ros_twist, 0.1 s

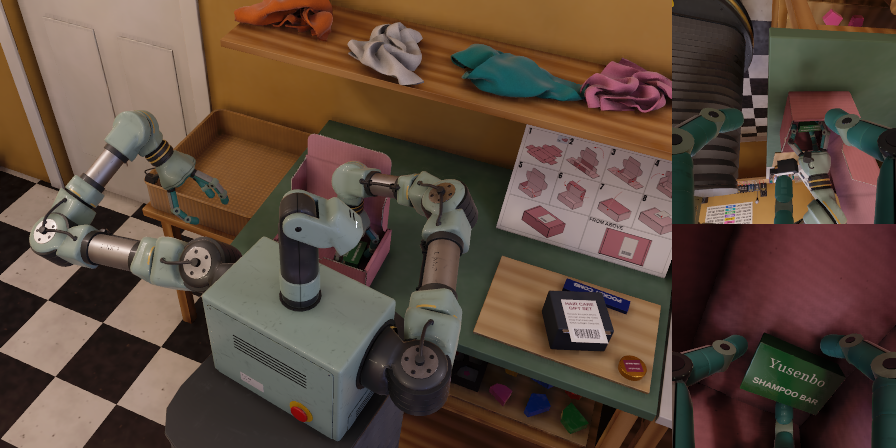R 446 162 21, 0 -1 -100, 99 15 -1, 73, tips 0 -44 146, 39 22 146, -39 23 146. L 273 441 177, 23 -54 -81, 76 62 -20, 82, tips 0 49 147, 42 -24 147, -43 -25 147. Base. Camera -558 -426 1237, 61 38 -69, 54 -84 2

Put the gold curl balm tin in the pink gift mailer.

right_twist: {linear: {x: -0.009, y: -0.006, z: 0.235}, angular: {x: 0.00, y: 0.00, z: 0.00}}
right_gripper: {position: 0.065}
right_thumb: {thumb_x: 0.000, thumb_y: -0.049, thumb_z: 0.000}
right_index: {index_x: 0.049, index_y: 0.029, index_z: 0.010}
right_middle: {middle_x: -0.048, middle_y: 0.029, middle_z: 0.010}
left_twist: {linear: {x: 0.000, y: 0.000, z: 0.000}, angular: {x: 0.00, y: 0.00, z: 0.00}}
left_gripper: {position: 0.082}
left_thumb: {thumb_x: 0.000, thumb_y: 0.000, thumb_z: 0.000}
left_index: {index_x: 0.000, index_y: 0.000, index_z: 0.000}
left_middle: {middle_x: 0.000, middle_y: 0.000, middle_z: 0.000}
cmd_vel: {linear: {x: 0.000, y: 0.000}, angular: {z: 0.00}}
